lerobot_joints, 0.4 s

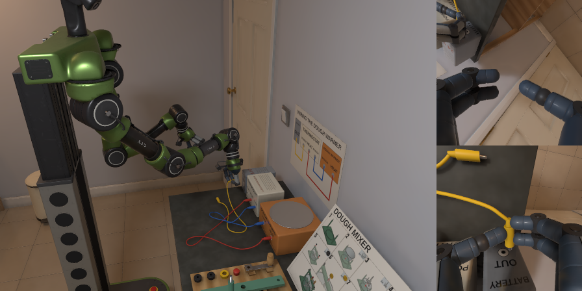R joints -34 35 59 -26 -103 -72, 579 92 920, -3 22 -98, -21 95 22, 4, tips 0 -11 126, 12 10 130, -12 11 130. L joints 11 -9 130 -14 -106 -63, 471 274 1006, 59 -26 -76, -41 72 -56, 23, tips 0 20 129, 12 -20 131, -12 -20 130. Torso joints 710. Base. Camera 239 -1242 1808, 18 87 -45, 98 -21 -1
{"right_j1.pos": -34.1, "right_j2.pos": 35.1, "right_j3.pos": 59.1, "right_j4.pos": -26.3, "right_j5.pos": -102.9, "right_j6.pos": -71.6, "right_grip.pos": 3, "right_thumb_x.pos": 0.0, "right_thumb_y.pos": -11.0, "right_thumb_z.pos": 126.2, "right_index_x.pos": 11.5, "right_index_y.pos": 9.5, "right_index_z.pos": 129.5, "right_middle_x.pos": -11.5, "right_middle_y.pos": 10.7, "right_middle_z.pos": 129.7, "left_j1.pos": 11.4, "left_j2.pos": -9.3, "left_j3.pos": 129.8, "left_j4.pos": -13.5, "left_j5.pos": -105.7, "left_j6.pos": -63.3, "left_grip.pos": 18, "left_thumb_x.pos": 0.0, "left_thumb_y.pos": 20.2, "left_thumb_z.pos": 129.4, "left_index_x.pos": 11.5, "left_index_y.pos": -19.6, "left_index_z.pos": 130.7, "left_middle_x.pos": -11.5, "left_middle_y.pos": -19.5, "left_middle_z.pos": 130.5, "t1.pos": 710.2, "forward.pos": 0.0, "left.pos": 0.0, "turn_left.pos": 0.0}

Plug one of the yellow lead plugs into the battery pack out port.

{"right_j1.pos": -29.2, "right_j2.pos": 35.3, "right_j3.pos": 54.6, "right_j4.pos": -13.5, "right_j5.pos": -96.1, "right_j6.pos": -63.6, "right_grip.pos": 0, "right_thumb_x.pos": 0.0, "right_thumb_y.pos": -2.8, "right_thumb_z.pos": 121.5, "right_index_x.pos": 11.5, "right_index_y.pos": 2.4, "right_index_z.pos": 125.8, "right_middle_x.pos": -11.5, "right_middle_y.pos": 2.9, "right_middle_z.pos": 125.9, "left_j1.pos": 11.4, "left_j2.pos": -9.3, "left_j3.pos": 129.8, "left_j4.pos": -13.5, "left_j5.pos": -105.7, "left_j6.pos": -63.3, "left_grip.pos": 18, "left_thumb_x.pos": 0.0, "left_thumb_y.pos": 20.5, "left_thumb_z.pos": 128.8, "left_index_x.pos": 11.5, "left_index_y.pos": -20.1, "left_index_z.pos": 130.4, "left_middle_x.pos": -11.5, "left_middle_y.pos": -19.9, "left_middle_z.pos": 130.5, "t1.pos": 710.2, "forward.pos": 0.1, "left.pos": 0.0, "turn_left.pos": 0.0}
